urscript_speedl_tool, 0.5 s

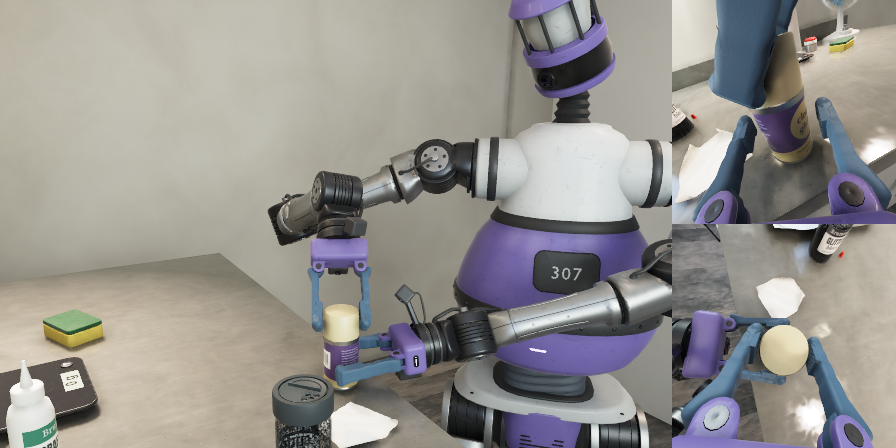R 8 309 737, 3 79 -61, -100 0 -5, 52. L 6 375 739, -98 10 -18, -18 0 98, 75. Camera 415, 0 22 98, 100 0 0

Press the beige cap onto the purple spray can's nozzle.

speedl(in_tool([0.010, 0.002, -0.013, 0.00, 0.00, 0.00]), a=5) # right
rq_move(157) # right
speedl(in_tool([0.002, 0.001, -0.015, 0.00, 0.00, 0.00]), a=5) # left
rq_move(40) # left
